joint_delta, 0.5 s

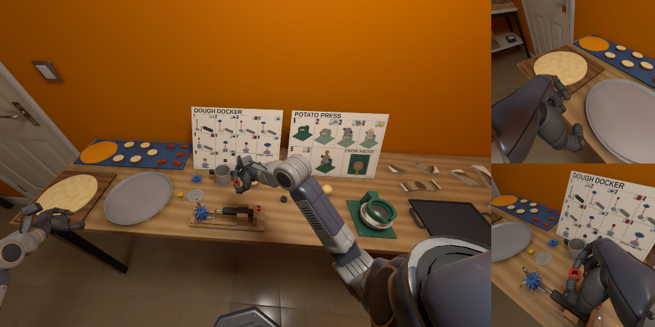R joints 42 29 -58 113 32 -78 46, 485 -61 208, 2 55 -83, 100 -4 0, 8, tips 18 31 106, 18 62 108, 6 45 62, -10 43 56, -22 42 51. L joints 93 47 -82 85 52 -41 46, 527 467 119, 45 -42 -79, -68 -74 0, 30, tips 16 -16 107, 16 -77 108, 6 -43 74, -10 -40 66, -21 -39 59. Torso joints 691. Base. Head -12 46. Camera 112 -16 694, 68 -15 -72, -21 -98 0

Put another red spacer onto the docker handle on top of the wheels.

R365552474319563651432492t500508496i501491496m500500500r500499500l501499500 L501500500501501500499501t499500500i500500500m500500500r500500500l500500500 B500500500
